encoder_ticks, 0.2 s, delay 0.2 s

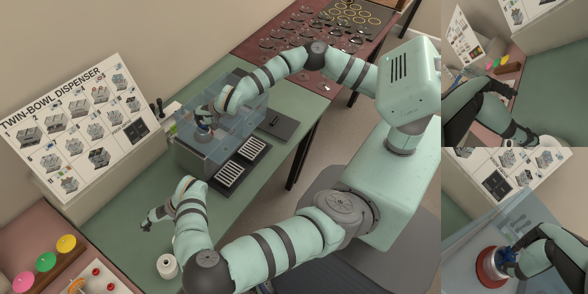R joints 110 17 -95 71 91 -75 105, 576 97 1002, 2 1 -100, 100 4 2, 9, tips 13 25 104, 13 54 106, 6 38 53. L joints 92 93 -106 122 75 -83 137, 447 424 939, 1 -1 -100, -62 -78 0, 70, tips 13 2 105, 19 -80 107, 6 -82 105. Torso joints 256. Base. Camera 65 618 1807, 40 -48 -78, -76 -64 1
3295,2245,970,2853,3082,1190,3243,9,13,25,104,13,54,106,6,38,53,3094,3111,839,3431,2899,1106,3604,70,13,2,105,19,-80,107,6,-82,105,256,0,0,2048

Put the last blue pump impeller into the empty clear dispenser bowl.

3297,2246,970,2854,3084,1188,3243,25,13,11,104,12,61,105,5,38,60,3050,3120,811,3430,2929,1038,3790,72,13,3,105,20,-82,105,5,-82,105,256,0,0,2048
